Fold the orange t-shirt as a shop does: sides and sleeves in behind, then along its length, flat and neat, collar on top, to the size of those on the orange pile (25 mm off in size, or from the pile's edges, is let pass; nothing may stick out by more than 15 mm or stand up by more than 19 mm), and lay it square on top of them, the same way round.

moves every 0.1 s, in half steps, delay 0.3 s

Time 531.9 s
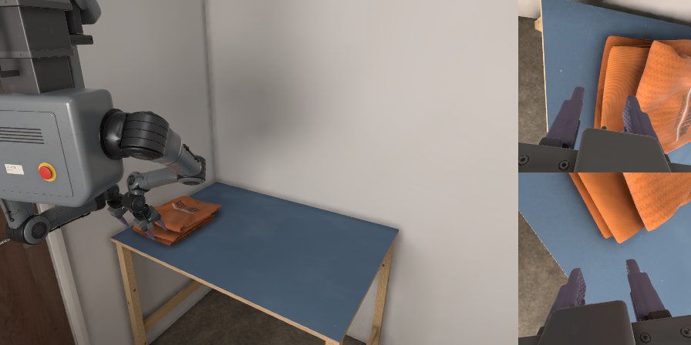C522 R390698576525589538569456558050e440608531 L349698607516588544555455570048e310643497

R505506519512494486500 L498504514514492488500
R506508525515490479503 L499506520520488483505
R506508525517490479500 L502506524521488482500
R509506529519490479505 L502506526521490482500
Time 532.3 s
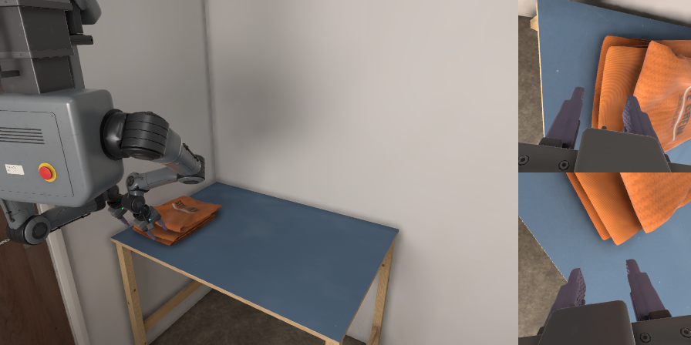C522 R390699578529586542565450557050e437607533 L349699608519585549551449569051e312644496

R511506531519490477500 L502506526521490482500
R509506529519490477500 L504508526521488482503
R508504527519490479500 L506506527521488482500
R512504526517490479503 L508504527521490482500
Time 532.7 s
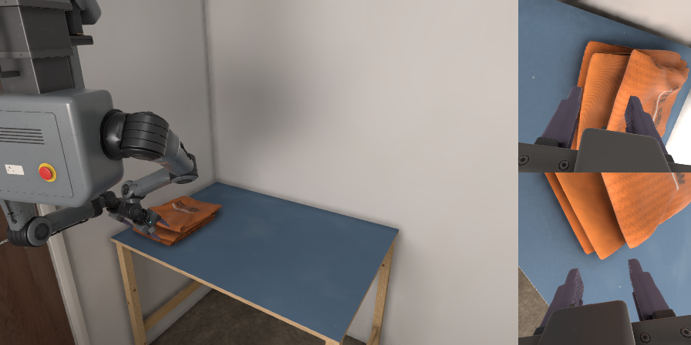C522 R392701585539574555551433554055e430607533 L349700614525573563538432563053e315644493

R512506526517490479500 L506504527520490483500
R510506523514492484500 L506506525516492487503
R509504519508496489500 L507506521511494492500
R511504518505498493500 L507504519505496495500
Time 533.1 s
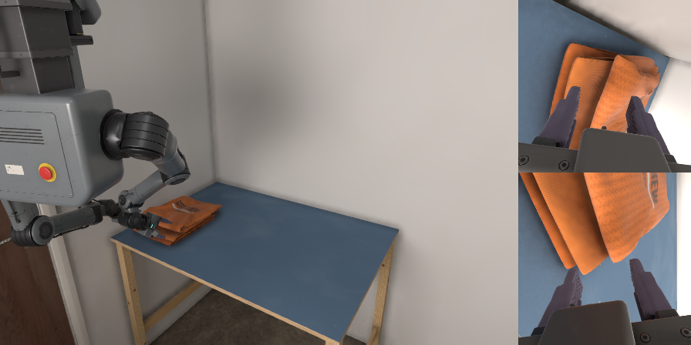C522 R395702591545558568535419547058e422608533 L351702620528559576522419554056e318643493

R508506515 L507504517
R506506511500500500503e510502500 L504504514
R505504507e514504500 L504504510
Re510502498 L503504506
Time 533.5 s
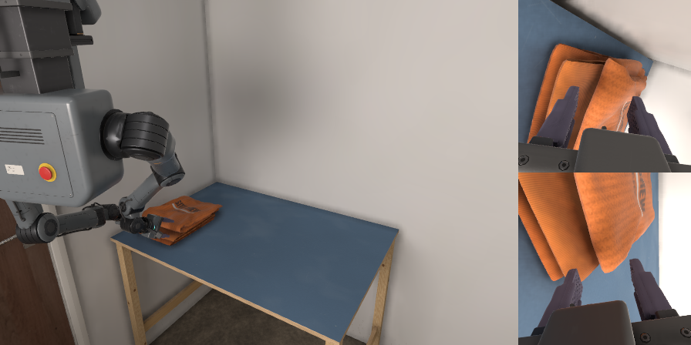C522 R397703595546552571529415544058e419608532 L352703625528553580517415550059e319643497

R500500502
R500500502500500502503
hold
hold
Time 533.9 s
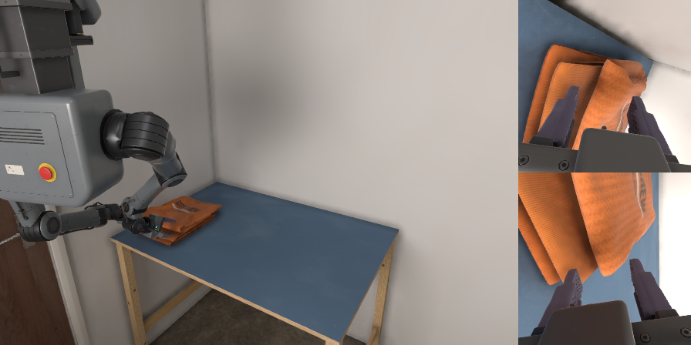C522 R397704596547553571529415544061e421609532 L353704626528553580517415550059e320643499

hold
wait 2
R502502502 L500500502502502500503
R503504504 L501502506502502500504
R505504505500500498500 L500504510502504500500
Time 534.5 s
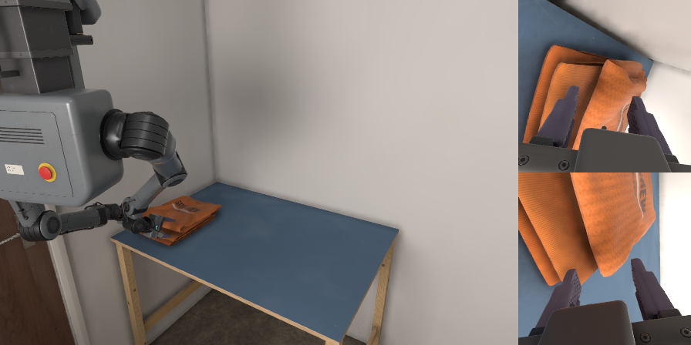C522 R397704596546553571529415544061e421609532 L353704626528553580517415550059e320643499

R507506507502500498500 L502504514502506500506
R508506509 L503506516502506500500
R510506511502500500500 L503504518502506498500
R510506513502500498500e504504497 L503504518502506498500
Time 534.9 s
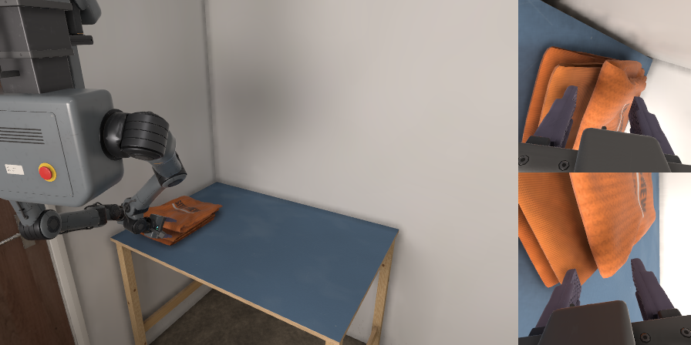C522 R399705597547552571529415544061e420609532 L353704628530552580519415549065e318642502

R510506511502500498500e505506495 L505506517502506500500
R512504510e504504497 L506506515502506500500
R512504512502500498500e502504498 L507504517502506500500
R510504513 L507504517502504500500
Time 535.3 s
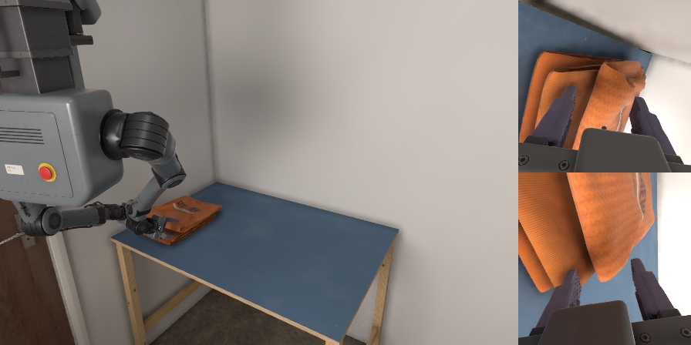C522 R400706600547551572528414543061e420610531 L354705632535551579520414546064e317642507

R512506512 L507506517
R514506512 L507506519
R514506514 L507506519
R516506514e508504499 L507504521
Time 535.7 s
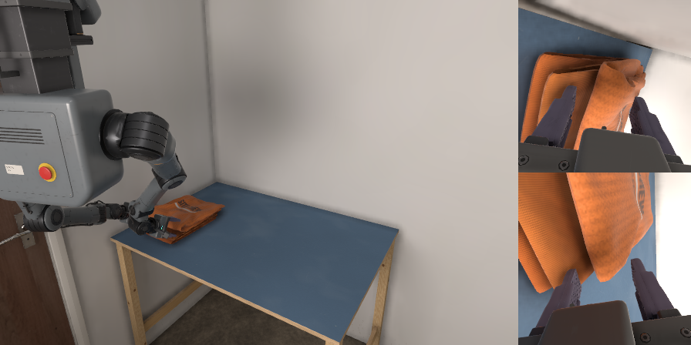C522 R402706602548550572527413542060e420610531 L356706635537549579521413545064e316641512

R519504515e512504498 L507504521500500500503
R520506513 L507504521500500500503
R518506513 L505506519502500502503
R515506508 L503506516502498502503
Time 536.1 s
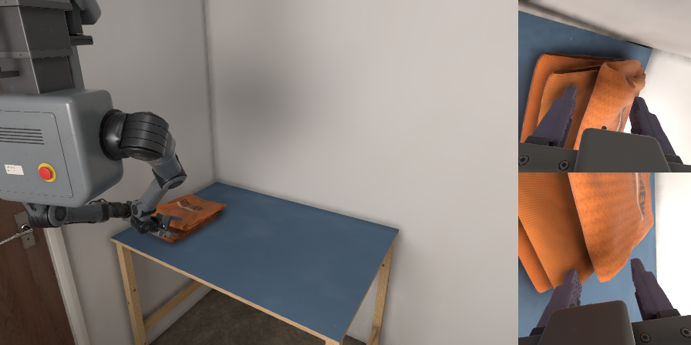C522 R404706605547550572528414542060e421610531 L357706639538550578521413545064e318639517

R515506506 L500506512
hold
hold
L499506506
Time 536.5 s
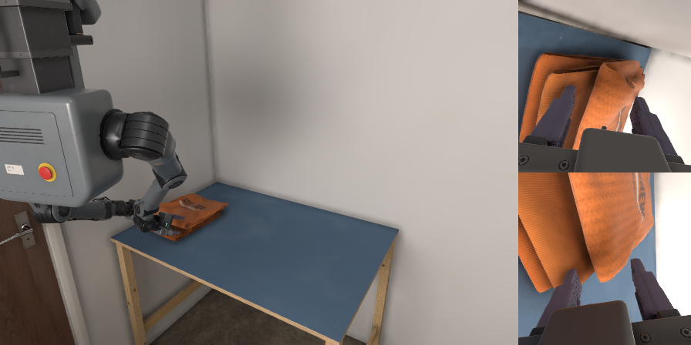C522 R405707608547550573528414542060e421610531 L359706642537550578521413545066e319638520

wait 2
R512508500 L499508504
R512510498 L496510503
R512510496e507510493 L496512501
R511510494e511510494 L493510497
R511510490 L493510493
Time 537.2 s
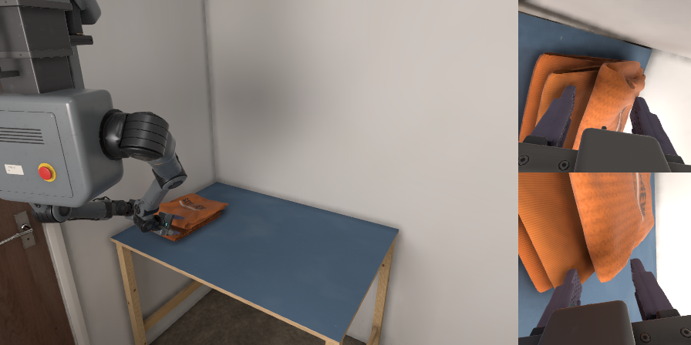C522 R405707608547550573528414542059e421610531 L359706642537550578521413545066e319638520

R508510487 L490512489
R508510485 L488512486
R505510481 L487512480498500502500
R502512477 L486514478
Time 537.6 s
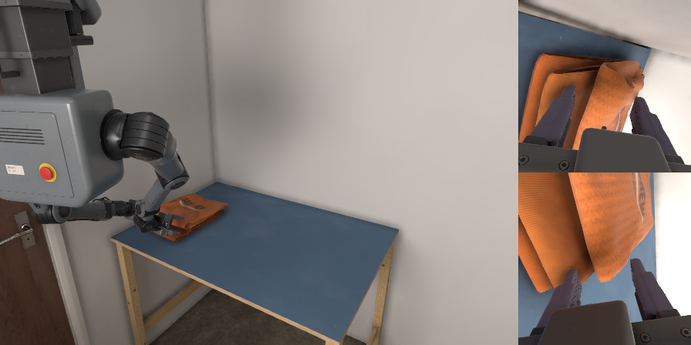C522 R405706608547550573528413541059e423611530 L359705642538549579520413544066e318639519

R500512478 L485512480
R498512478 L485512480
R498512476 L484514478
R498512476 L485512480
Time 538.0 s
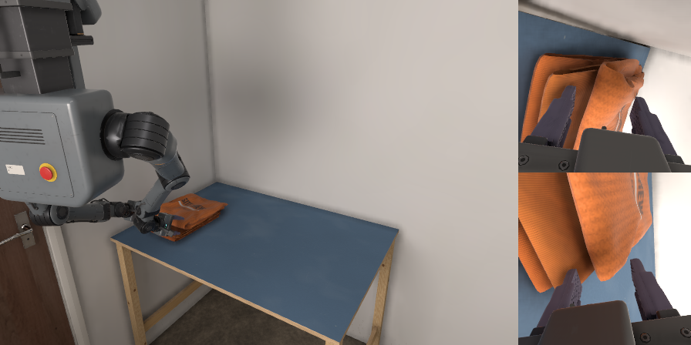C522 R405706606547549573527413540059e423611530 L358705639538548579521412544066e317640516

R498512476 L485512480
R498512478 L483514480
R498512478 L483514480
R496512476 L482512479
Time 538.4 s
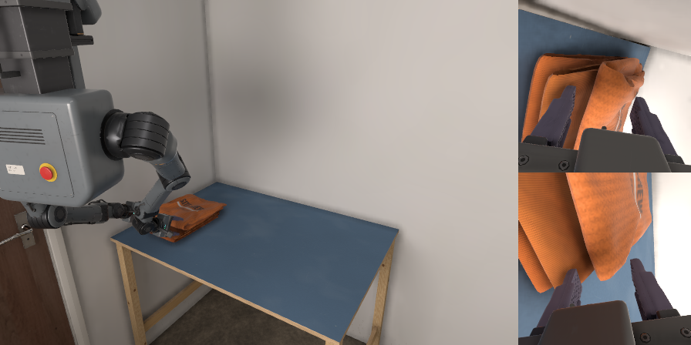C522 R404706604547548574527413540059e424612530 L357705637538548579521412544066e317641513

R496512476 L482512479
R496512476 L483514480
R498510478 L483512482
R498512478 L483512482e488502490
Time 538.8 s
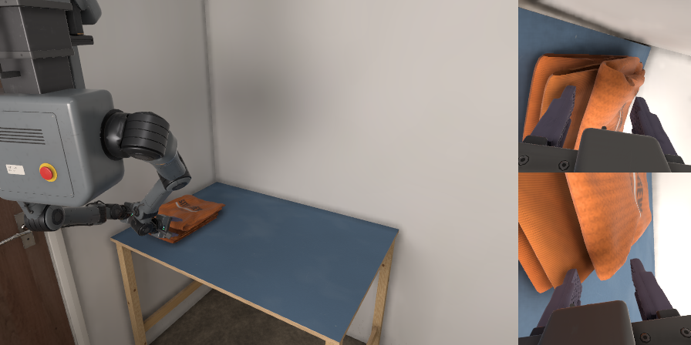C522 R403706602547548573527413540059e425612530 L355705634539548579521412544066e316641510

R499512480 L485514482
L486512486
R499512482
L488514486
